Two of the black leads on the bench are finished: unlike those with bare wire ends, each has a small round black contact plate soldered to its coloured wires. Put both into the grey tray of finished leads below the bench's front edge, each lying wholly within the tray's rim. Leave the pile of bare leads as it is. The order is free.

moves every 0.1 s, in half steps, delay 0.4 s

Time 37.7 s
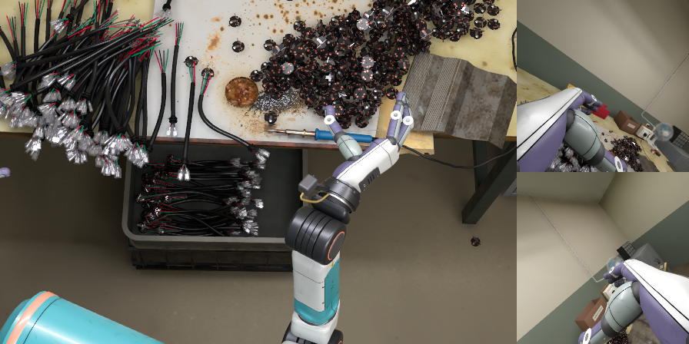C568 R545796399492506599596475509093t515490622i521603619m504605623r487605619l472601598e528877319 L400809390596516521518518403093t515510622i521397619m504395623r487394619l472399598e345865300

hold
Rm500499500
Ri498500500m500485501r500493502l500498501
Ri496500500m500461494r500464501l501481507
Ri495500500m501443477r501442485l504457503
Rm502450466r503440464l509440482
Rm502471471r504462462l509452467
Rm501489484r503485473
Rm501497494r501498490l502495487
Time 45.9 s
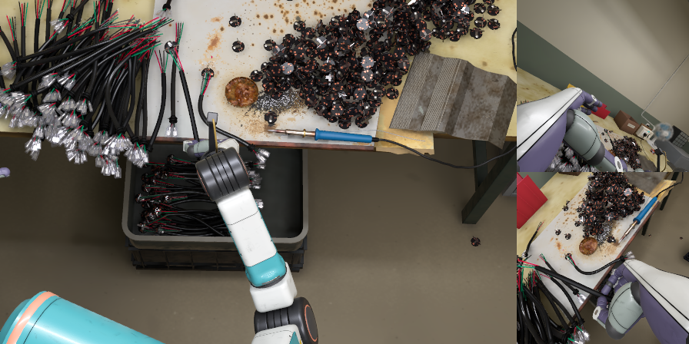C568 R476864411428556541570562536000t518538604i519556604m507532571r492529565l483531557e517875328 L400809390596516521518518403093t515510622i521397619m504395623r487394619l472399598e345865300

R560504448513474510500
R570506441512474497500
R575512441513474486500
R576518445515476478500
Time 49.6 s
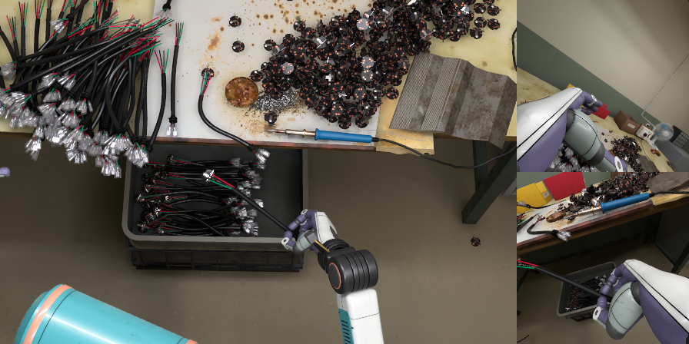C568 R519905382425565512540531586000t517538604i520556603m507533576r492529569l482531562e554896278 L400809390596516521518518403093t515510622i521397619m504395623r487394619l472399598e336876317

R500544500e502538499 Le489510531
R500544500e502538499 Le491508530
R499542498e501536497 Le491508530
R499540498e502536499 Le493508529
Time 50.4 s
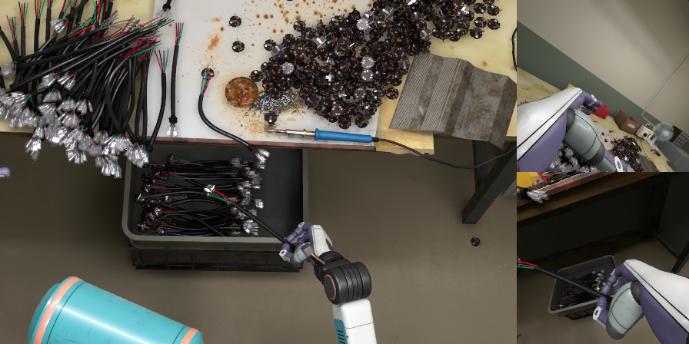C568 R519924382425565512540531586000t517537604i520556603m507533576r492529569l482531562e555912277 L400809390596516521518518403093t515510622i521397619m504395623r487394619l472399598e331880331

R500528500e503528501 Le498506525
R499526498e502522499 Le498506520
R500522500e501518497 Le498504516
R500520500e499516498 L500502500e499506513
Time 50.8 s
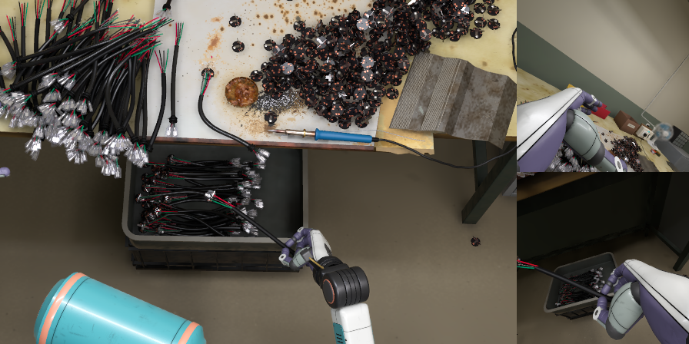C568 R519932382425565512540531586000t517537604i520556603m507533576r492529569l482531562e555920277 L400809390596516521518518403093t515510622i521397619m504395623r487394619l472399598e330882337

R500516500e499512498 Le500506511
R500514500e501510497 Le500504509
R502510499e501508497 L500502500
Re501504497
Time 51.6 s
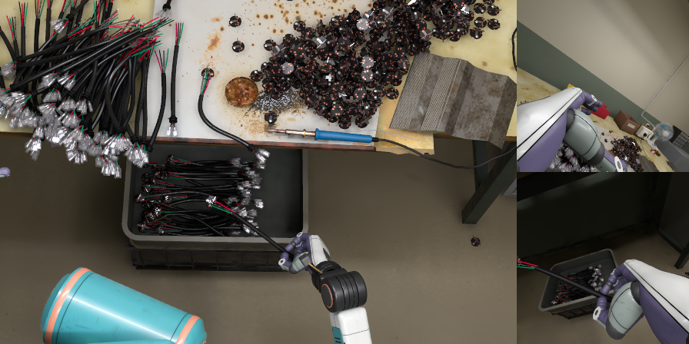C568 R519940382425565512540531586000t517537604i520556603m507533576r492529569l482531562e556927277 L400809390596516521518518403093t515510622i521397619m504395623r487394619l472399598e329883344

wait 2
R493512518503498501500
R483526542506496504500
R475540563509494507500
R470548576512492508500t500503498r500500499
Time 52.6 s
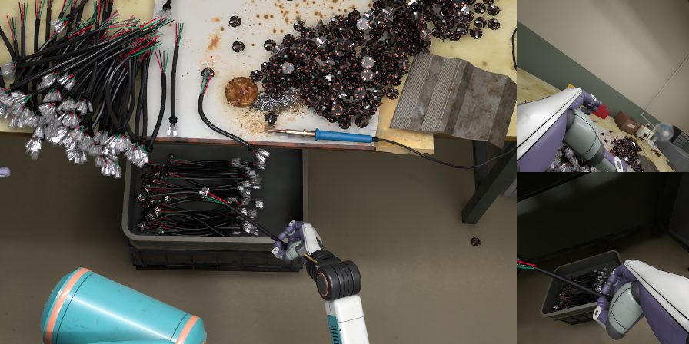C568 R515947392422562512536528589000t517537604i520556603m507533576r492529569l482531562e555931283 L400809390596516521518518403093t515510622i521397619m504395623r487394619l472399598e329883344

R463556590512488502500i501494496r500500496l501500498
R465556589511488500500m500500498
R466556587511488491500
R467558584511486480500
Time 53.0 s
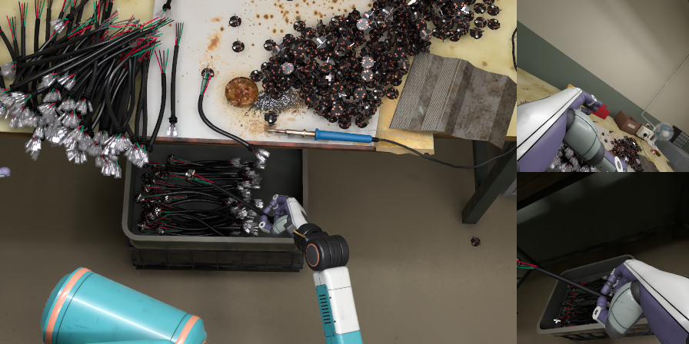C568 R506960414419557510526521594000t518538604i520555603m507532572r492529566l482531559e549939304 L400809390596516521519518403093t515510622i521397619m504395623r487394619l472399598e329883344

R469562574511486469500
R473564564511488465500
R478568551511488465500
R484572544511490465500
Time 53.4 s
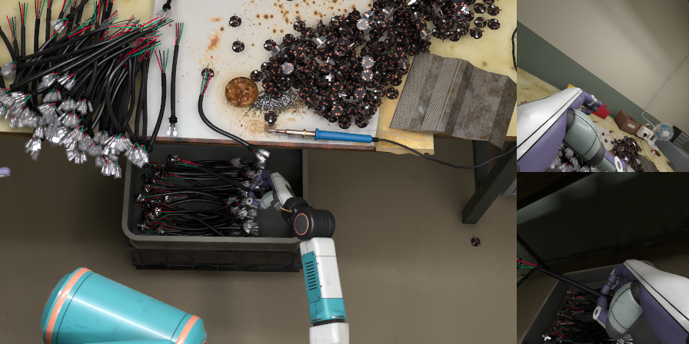C568 R499971430421560506518513598000t518538604i520555603m507532570r492529564l483530557e542941319 L400809390596516521519518403093t515510622i521397619m504395623r487394619l472399598e329883344

R487580536511492465500
R489586529513492464500
R491586519511494469500
R495580509509496474500
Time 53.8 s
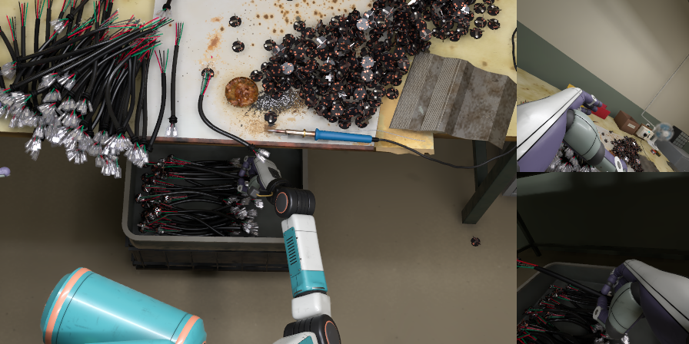C568 R495986443437578504510502600000t518538604i520555603m507532570r492529564l483530557e534941335 L400809390596516521518518403093t515510622i521397619m504395623r487394619l472399598e329883344

R497564503506498484500
R498546501
R503524501t500504497i500495497m500500499
R500508500500500500500t500502498i500497499
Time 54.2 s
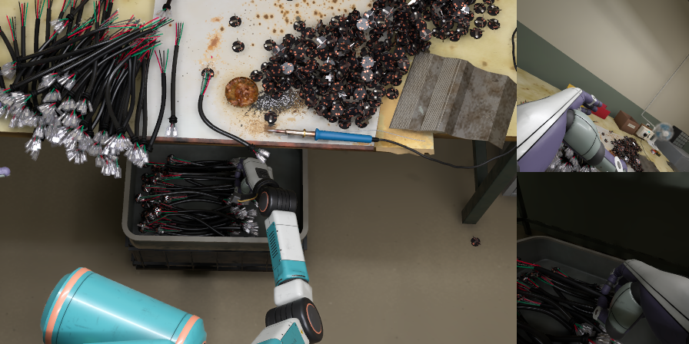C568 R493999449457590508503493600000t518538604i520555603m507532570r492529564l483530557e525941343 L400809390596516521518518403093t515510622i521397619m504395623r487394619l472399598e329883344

Ri500498499m500500502r500501500l501500502
Rm500500504r500500502l501501503
Rt500501499m500500503l501500502
Ri500498499m500501500r499500500l500500501
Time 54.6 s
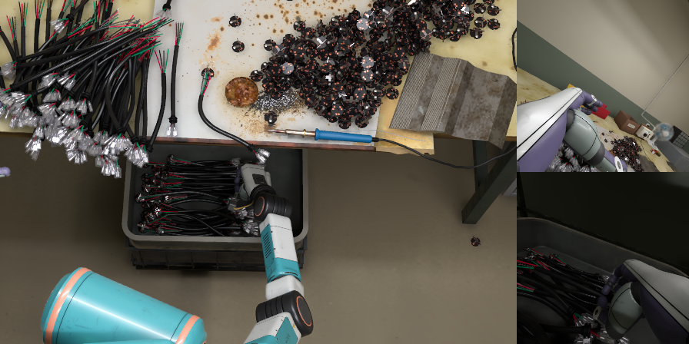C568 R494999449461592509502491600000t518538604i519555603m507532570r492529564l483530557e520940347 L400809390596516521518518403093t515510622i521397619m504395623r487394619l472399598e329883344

Rt500499500i500499500m500500497r500500498l500500498
Ri500501500
Rt500499500
Rt500499500i500501500
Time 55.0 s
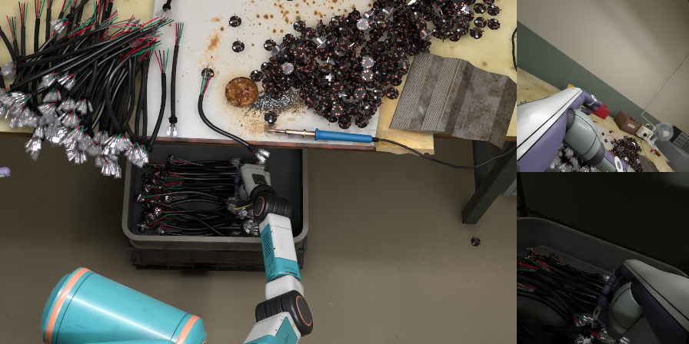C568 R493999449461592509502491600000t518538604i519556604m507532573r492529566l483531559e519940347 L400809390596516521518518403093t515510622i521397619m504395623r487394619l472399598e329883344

Rt500497501i500502500
Rt500494500i499506501m500500503r500500503l500500502
Rt500493500i499508501m500502506r499501505l501499506
Rm499502509r499501506l500501507
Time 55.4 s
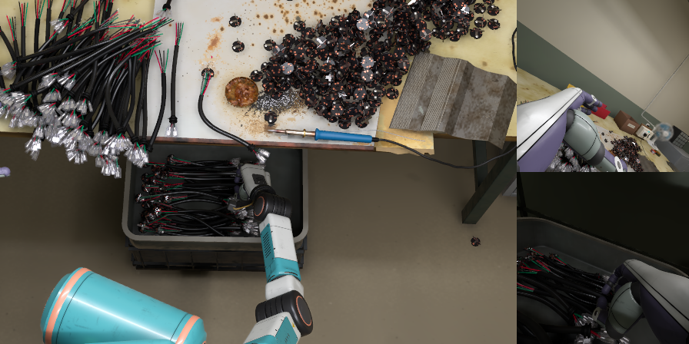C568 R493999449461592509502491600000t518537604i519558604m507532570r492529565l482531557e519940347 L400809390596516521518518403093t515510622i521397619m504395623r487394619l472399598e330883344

Rt500498500m499502509r499500503l500500506
Rm499502506r500501503l500502507
Rm500501503r500502504l500501506
Rm500501503r500501503l500502505
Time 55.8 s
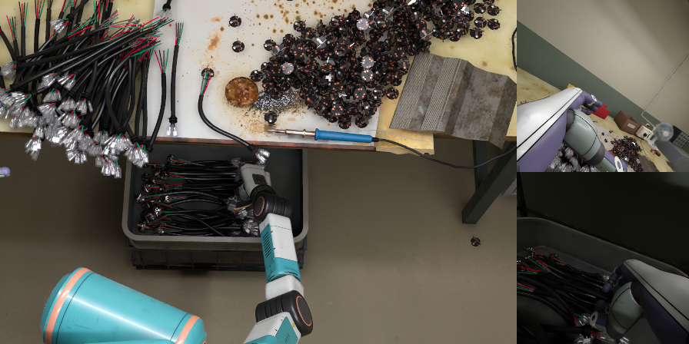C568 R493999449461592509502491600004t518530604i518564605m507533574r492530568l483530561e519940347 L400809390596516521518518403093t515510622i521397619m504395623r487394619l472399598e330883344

Rm500501503r499501503
Rm500501503l500501502
Rm500501503r500500502
R500496500l501500501
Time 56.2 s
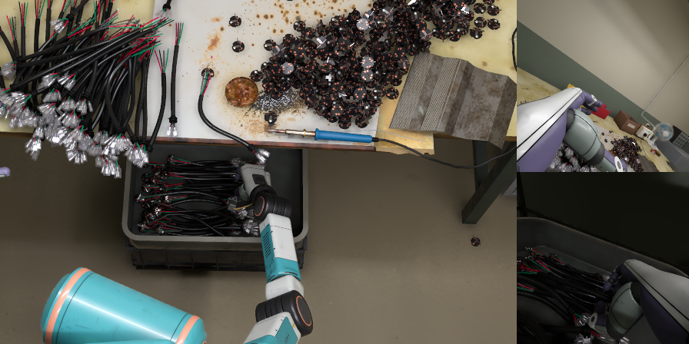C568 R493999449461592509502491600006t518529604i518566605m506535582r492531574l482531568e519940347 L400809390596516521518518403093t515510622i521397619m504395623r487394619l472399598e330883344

R500478500m500500502l501500501
R502454499m500500501
R501428497501500506500
R501408497503498516500
R506398489505498522500
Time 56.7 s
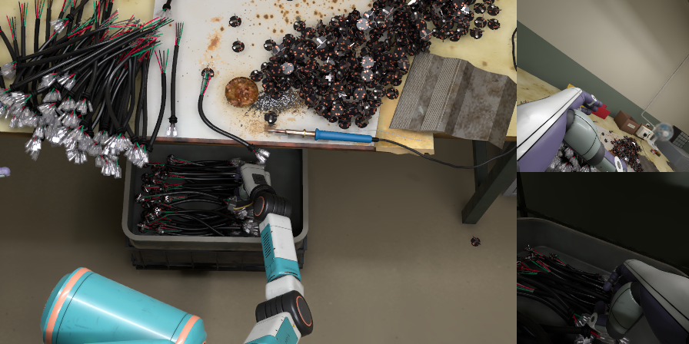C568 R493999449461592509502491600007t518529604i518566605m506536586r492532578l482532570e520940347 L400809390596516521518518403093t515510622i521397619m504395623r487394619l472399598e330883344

R514396477506498528500
R520402461505498531500
R526406449504498529500
R533414440502498525500
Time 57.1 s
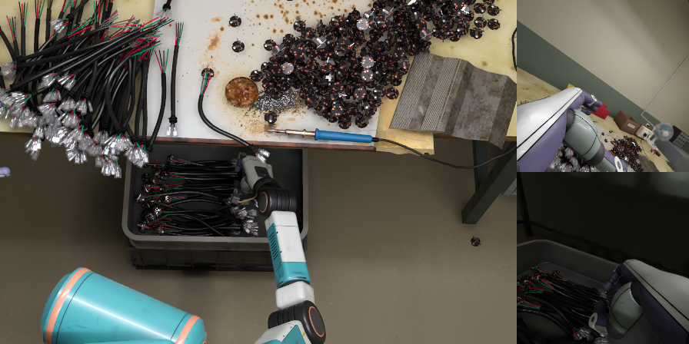C568 R494997449455588511502489599007t518529604i518566605m506536587r492532578l482532571e526941342 L400809390596516521518518403093t515510622i521397619m504395623r487394619l472399598e330883344

R539420433500498524500
R539424429499500522500
R539424429496502521500
R539424429495502519500
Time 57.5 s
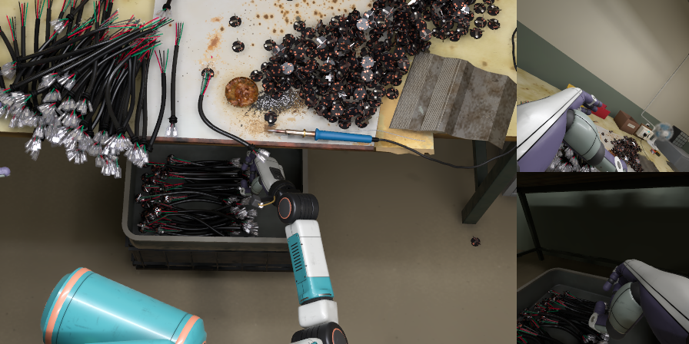C568 R498975440438577513504487599007t518529604i518566605m506536587r492532578l482532570e538940331 L400809390596516521518518403093t515510622i521397619m504395623r487394619l472399598e330883344

R539424429495502519500
R538422431496502517500
R538418436496502515500e532474438
R535414439495504509500
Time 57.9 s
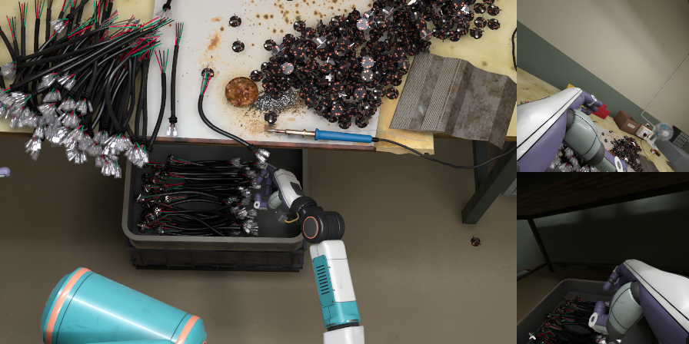C568 R506958425427567512507489599007t518529604i518566605m506536587r492532578l482532571e550937316 L400809390596516521518518403093t515510622i521397619m504395623r487394619l472399598e330883344

R532410443496506500500
R526402449495508493500
R523398457494508492500
R518394466493508490500
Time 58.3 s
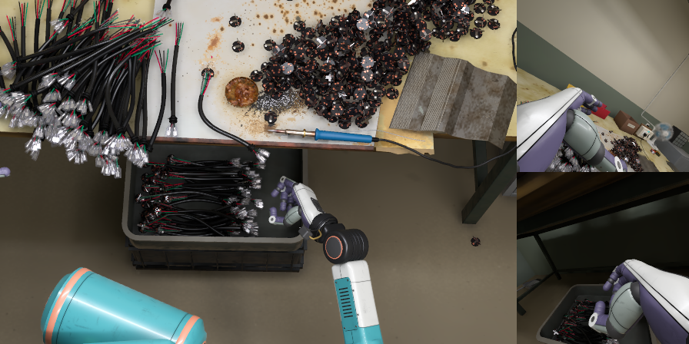C568 R514941410420559512510493599007t518529604i518566605m506536587r492532578l482532571e559930301 L400809390596516521518518403093t515510622i521397619m504395623r487394619l472399598e330883344

R513390475493510488500
R506388484492510486500
R500388491494508485500
R494386501494510487500
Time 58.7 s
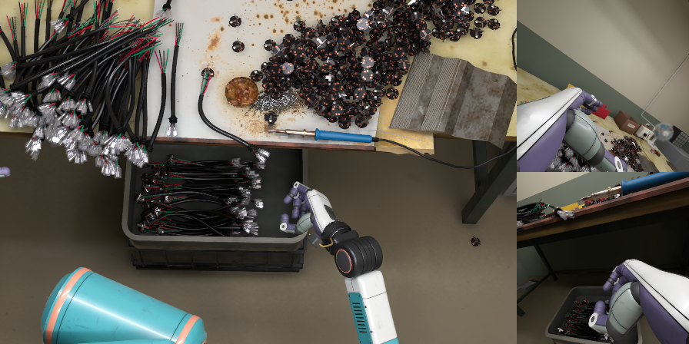C568 R519920400424564515516496599007t518529604i518566605m506536587r492532578l482532571e566921293 L400809390596516521518518403093t515510622i521397619m504395623r487394619l472399598e330883344

R486388508494512487500
R470396522494512485500
R454408535495514483500
R439432550495516483500
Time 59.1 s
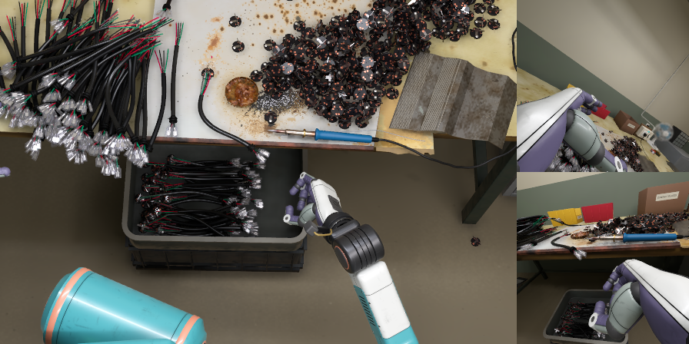C568 R520896397433572516523499597007t518529604i518566605m506536587r492532578l482532571e575907298 L400809390596516521518518403093t515510622i521397619m504395623r487394619l472399598e330883344

R429456561495518485500
R420482567493518483500e444308577
R417498571493520483500
R419508570493518483500
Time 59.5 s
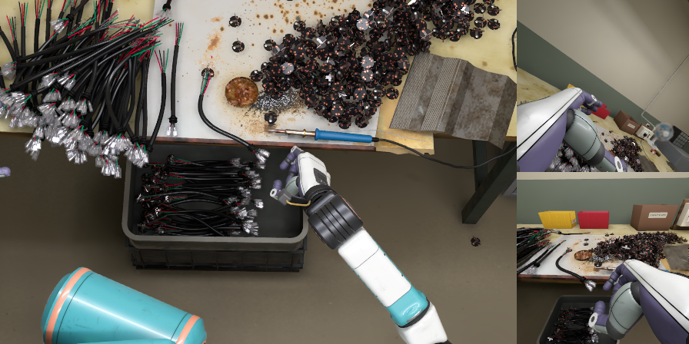C568 R513875403444580519533500595007t518529604i518566605m506536587r492532578l482532571e582877312 L400809390596516521518518403093t515510622i521397619m504395623r487394619l472399598e330883344

R423508564494516485500 L499498498
R438508553495514489500
R454506540496512491500
R475502522
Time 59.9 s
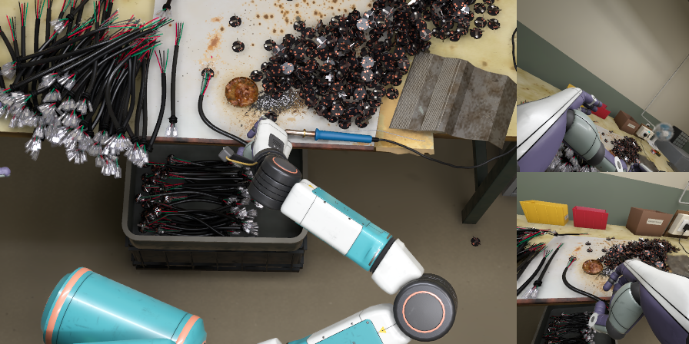C568 R496872418458588521546501589007t518529604i518566605m506536587r492532578l482532571e571835329 L400809391596516521519518403093t515510622i521397619m504395623r487394619l472399598e329883344

hold
hold
R502500499500500500500
Rt500501500i500499500
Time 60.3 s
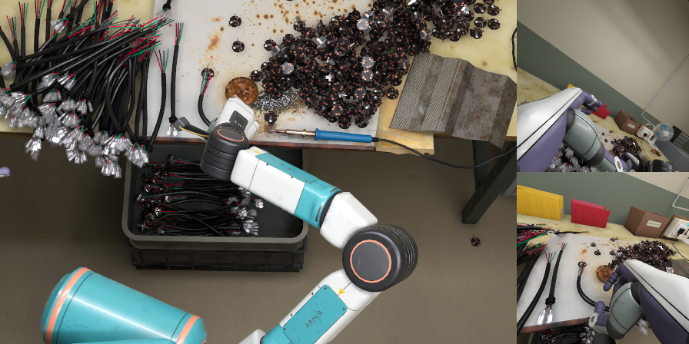C568 R484874428468592521554500584007t518529604i518566605m506536587r492532578l482532571e551818344 L400809390596516521518518403093t515510622i521397619m504395623r487394619l472399598e329883344

R500512500t500502499i500498499
R502528499t500501500i500499500
R503538501500502500500t500501500i500498499
R503536501t500503499i501496498m500499498r500499498l501500499
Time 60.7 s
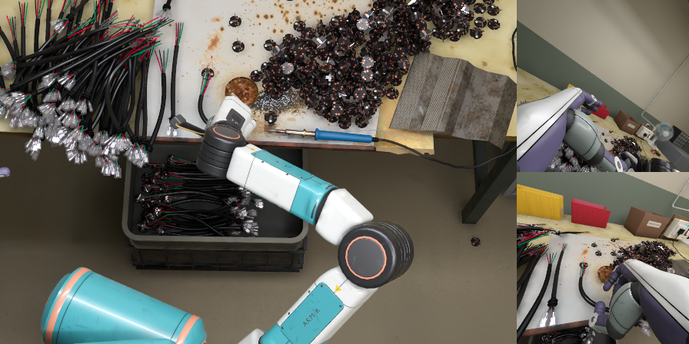C568 R484874428468592521554500584007t518529604i518566605m506536587r492532578l482532571e550817345 L400809390596516521518518403093t515510622i521397619m504395623r487394619l472399598e329883344

R500530500t500501500i500499500m500500501r500499500l501500500
R499520498m500500501
R499510498m500501501
Ri500501500
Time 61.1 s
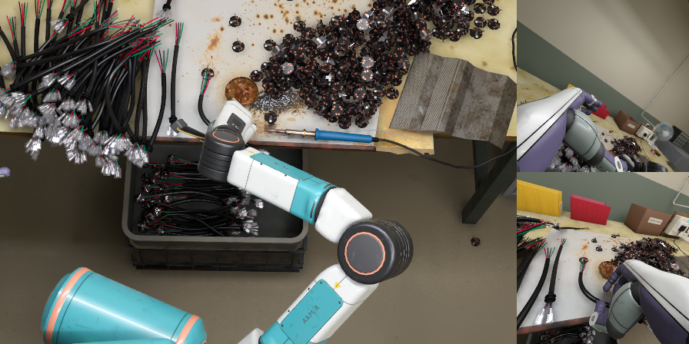C568 R484880429468592521555500583005t518531604i518564605m506536586r492532578l482532570e550819347 L400809390596516521518518403093t515510622i521397619m504395623r487394619l472399598e329883344

R502500499
hold
hold
hold
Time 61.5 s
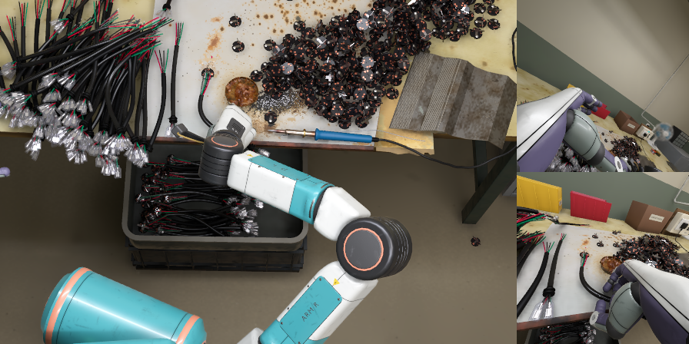C568 R484884429468592521555500583003t518531604i518564605m506536587r492531578l482532570e549820349 L400809390596516521518518403093t515510622i521397619m504395623r487394619l472399598e329883344

hold
R499496498
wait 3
R500500500
R500502500
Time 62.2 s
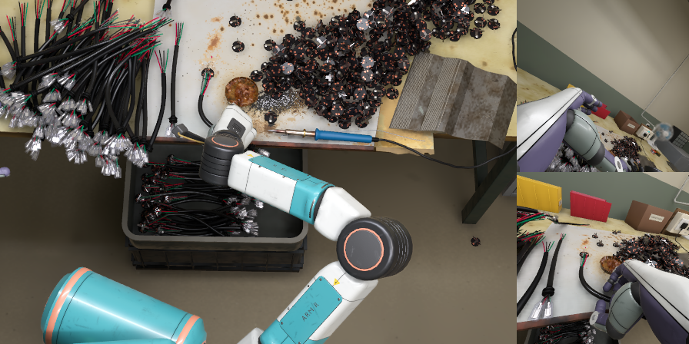C568 R484884429468592521555500583004t518531604i518564605m506536587r492531578l482532570e550820348 L400809390596516521518518403093t515510622i521397619m504395623r487394619l472399598e329883344

R500504500
hold
Rt500502500i500498500
R501500497t499505500i500496499
Ri500495499
Rt500503500i501496499
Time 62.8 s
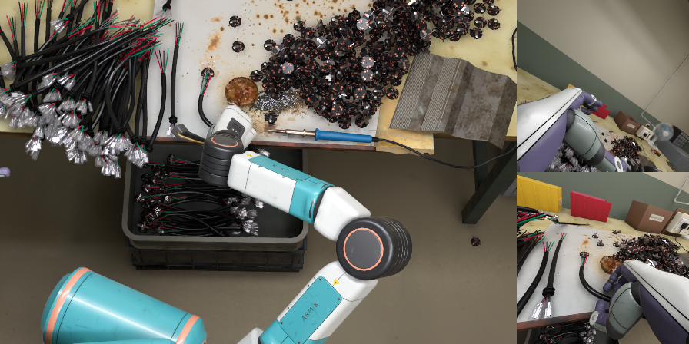C568 R484885429468592521555500583004t518531604i518564605m506536587r492531578l482532570e549820349 L400809390596516521518518403093t515510622i521397619m504395623r487394619l472399598e329883344

R500500500t500502500i500496499
Ri500496499
R500500500t500502500i501496499
Rt500503500i501496499
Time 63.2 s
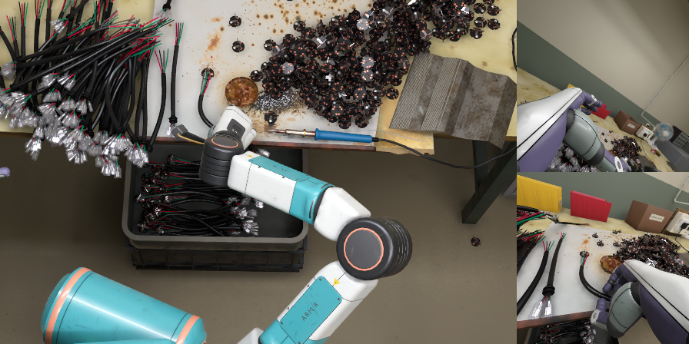C568 R484885428468592521555500583000t517536604i519560604m506536587r492531578l482532570e550820349 L400809390596516521518518403093t515510622i521397619m504395623r487394619l472399598e329883344

R500502500t500502500i500500501
Rt500501499i500499499m500500499r500500499
R500504500t500502498i500497498m500498496r500499497l501500497
Rm500498496r500499496l501499496
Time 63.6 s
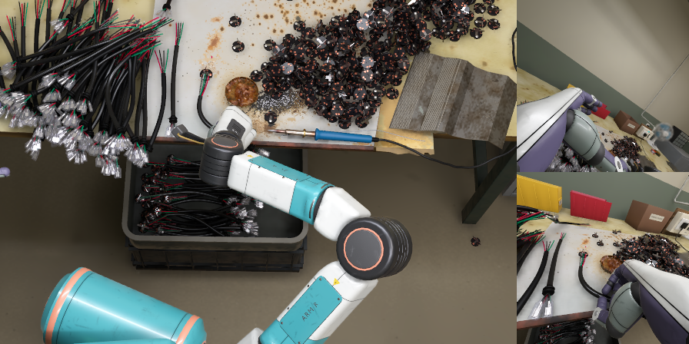C568 R484885428468592521555500583000t518537604i519556603m506536587r492531578l482532570e549820349 L400809390596516521518518403093t515510622i521397619m504395623r487394619l472399598e329883344

R500504500t500503499i501496498m500498496r500499496
Rm500498496r500499496l501499496
Rm500499496r500499496
R502506499m500499496r500499496
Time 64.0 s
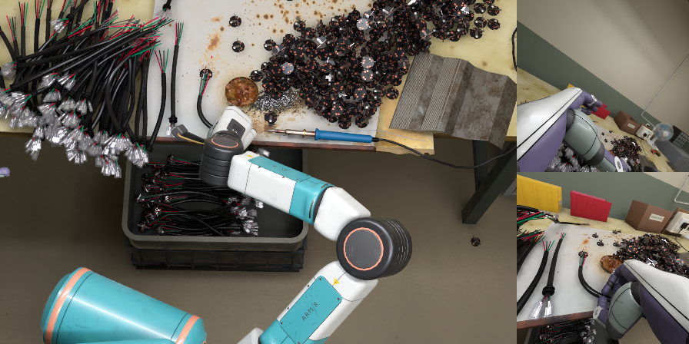C568 R484885429468592521555500583000t518538603i519556603m506536585r492531578l482532570e549820349 L400809390596516521518518403093t515510622i521397619m504395623r487394619l472399598e329883344

hold
hold
R500480500
R501456497
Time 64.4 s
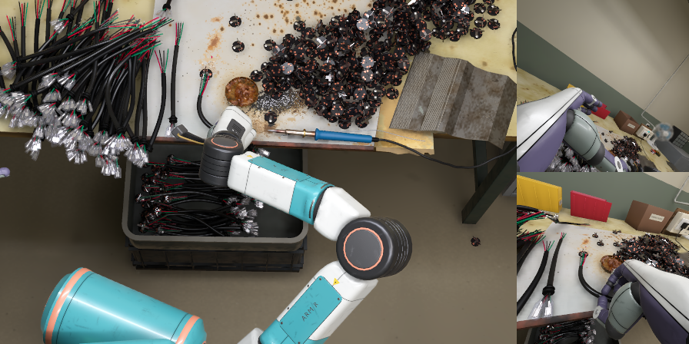C568 R484885429468592521555500584000t518538603i520555602m507533579r492529572l483531564e550820349 L400809390596516521518518403093t515510622i521397619m504395623r487394619l472399598e329883344

R506432484502494504500t500504498m500500499r500500498l501501499
R517424469501488508500i500497499m500500497r500500497l501500498
R534446442498480512500t500503498i500498499m500500498
R545476417497472514500
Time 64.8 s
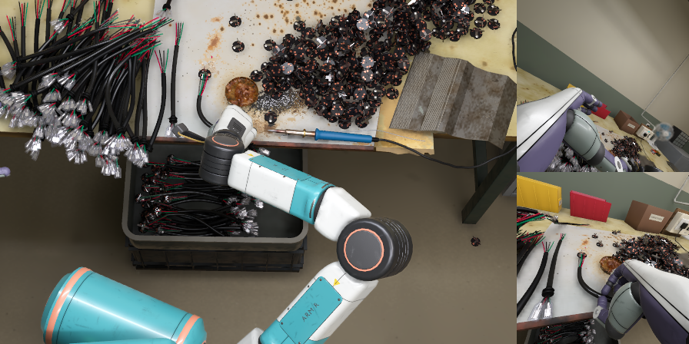C568 R484883429468592521555500583000t518538604i520555602m507533578r492529571l483531563e550820348 L400809391596516521518518403093t515510622i521397619m504395623r487394619l472399598e329883344

R551496406496468517500r500501498l500500501
R549502407495466519500t501504498i501497498l500501500
R546510410495466518500i501496498m500500498r500500497l500501499
R547520412495466518500t501505497m500499497r500500496l501500498
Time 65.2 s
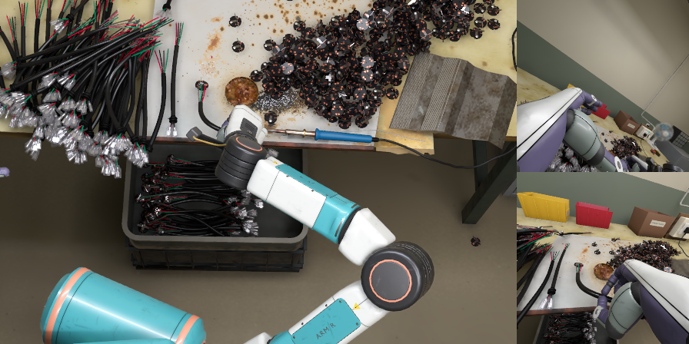C568 R489870419460590517545504589000t518539604i519555603m507533576r492529569l483531561e558821338 L400809390596516521518518403093t515510622i521397619m504395623r487394619l472398598e329883344

R545540417494468516500t500506497i501495497m500499496r500500496l501500498
R541564428493470514500i501494496r499500496l501500498
R531586450496476511500m500500498e495650459
R520602470500480509500t500507496m500500498
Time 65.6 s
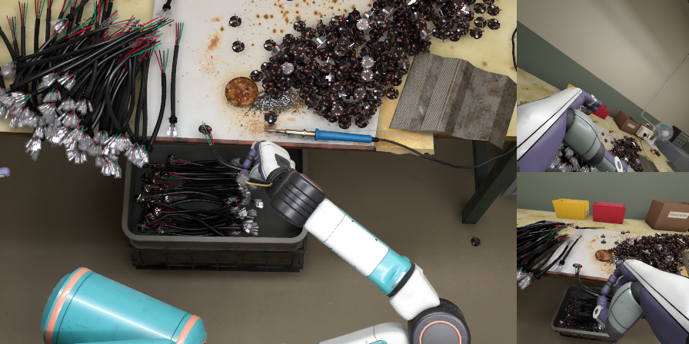C568 R499871399445584503521510597000t518539604i520555603m507533575r492529568l483531560e578847321 L400809390596516521518518403093t515510622i521397619m504395623r487394619l472398598e329883344

R510610487499482507500
R503612503501482506500
R497610512501484506500
R493608518501484506500
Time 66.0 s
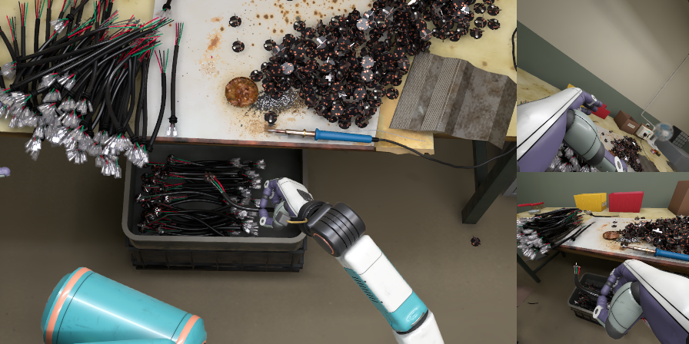C568 R506886385438578489500514599000t518539604i520554603m507532571r492529565l483531557e582883311 L400809390596516521518518403093t515510622i521397619m504395623r487394619l472399598e329883344

R485604526502486506500
R478600536502488506500
R471594543503490503500
R469590548506492499500
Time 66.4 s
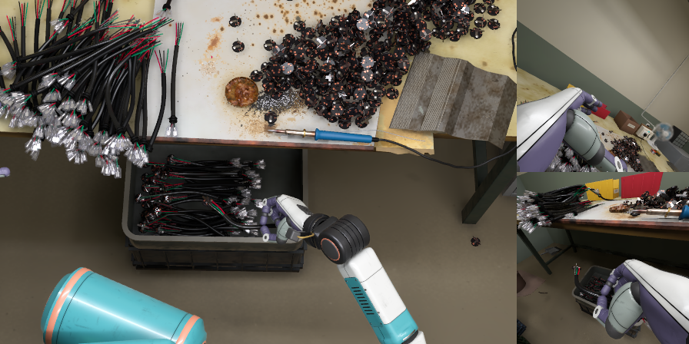C568 R506913386435573480485513598000t518539604i520554603m507532570r492529565l483531557e577902303 L400809390596516521518518403093t515510622i521397619m504395623r487394619l472398598e329883344

R465586554507494497500
R460582559508494494500
R455576563510496493500
R452572565510496493500
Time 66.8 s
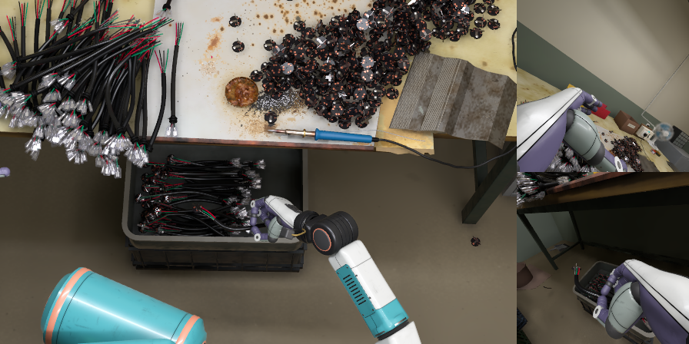C568 R501932394435572476476511597000t518539604i520554603m507532570r492529565l483531557e576904307 L400809390596516521518518403093t515510622i521397619m504395623r487394619l472399598e329883344

R450570565509496492500
R452570566509496492500
R454572566509496492500
R454572566511496491500
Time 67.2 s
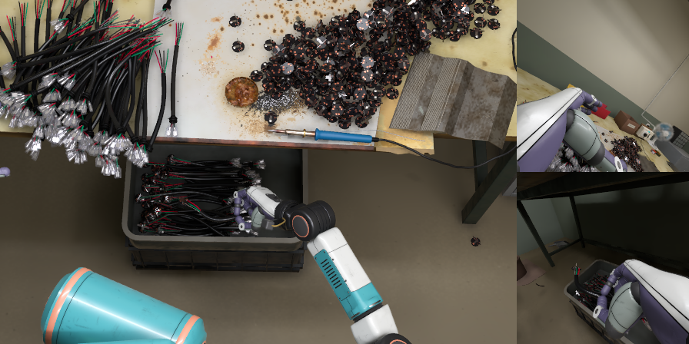C568 R492950406439576477472506596000t518539604i520554603m507532570r492529565l483531557e568917319 L400809390596516521519518403093t515510622i521397619m504395623r487394619l472398598e329883344

R455574563512496488500
R458578559513496486500
R464586553515496485500
R473592542517498484500
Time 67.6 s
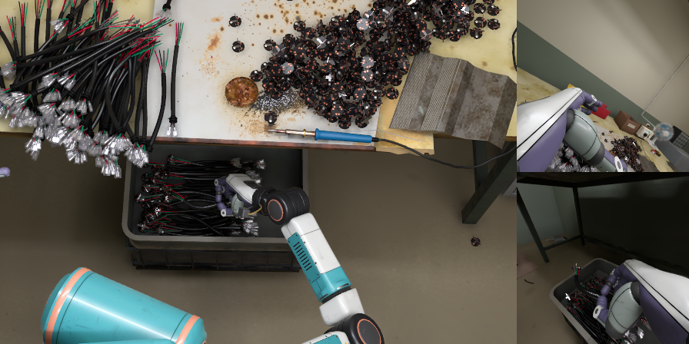C568 R482967420444580479468502595000t518539604i520554603m507532570r492529565l483531557e553929332 L400809390596516521519518403093t515510622i521397619m504395623r487394619l472399598e329883344

R480598530515498485500
R489600520513498486500
R496592511510500489500
R499580503508500492500
